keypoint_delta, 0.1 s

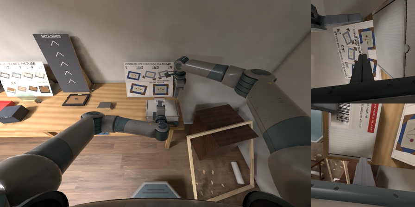R 150 571 580, 0 100 0, 0 0 100, 0. L 27 552 497, -1 26 97, 0 97 -26, 0. Base. Head 0 48. Camera 712, 0 75 66, 100 0 0

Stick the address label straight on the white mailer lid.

R500500500500500496500500505 L521517501501497500501505498 B500500500
